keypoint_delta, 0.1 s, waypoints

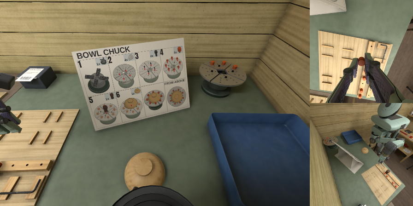R -378 298 222, -1 100 0, 21 0 -98, 15. Base. Head -2 45. Camera 1330, 0 71 71, 100 0 0

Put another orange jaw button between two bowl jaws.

R612489541505501493502501507 B500501500 E495502
